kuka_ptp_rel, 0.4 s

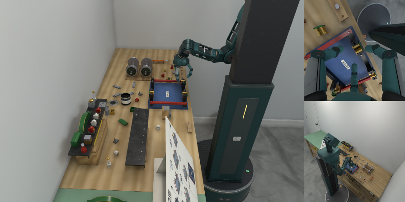R joints -105 10 104 -41 -103 -122, 66 348 106, 6 -10 -99, -86 -51 0, 63, tips 0 -39 153, 35 20 153, -35 20 153. Torso joints 819. Base. Camera -1265 501 854, 81 2 -58, 3 -100 1

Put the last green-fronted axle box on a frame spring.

PTP_REL {A1 1.19, A2 0.51, A3 -0.51, A4 0.35, A5 -0.34, A6 0.65}
GRIP(61.7)
SET_index({index_x -1.3, index_y -1.0, index_z -0.5})
SET_middle({middle_x 1.7, middle_y -1.0, middle_z -0.4})
